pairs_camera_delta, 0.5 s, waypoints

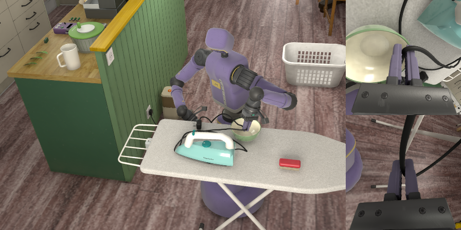R 183 98 2216, 73 67 -11, -22 7 -97, 5. L 333 61 1845, -17 86 47, -91 4 -40, 5. Camera 2194, -9 -78 -61

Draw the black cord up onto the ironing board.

R: position x=-33 y=-94 z=-34 rotation rx=+21.0 ry=+14.0 rz=+15.1 grip=-1 | L: position x=+2 y=+2 z=-1 rotation rx=-2.2 ry=+11.3 rz=+6.1 grip=-1
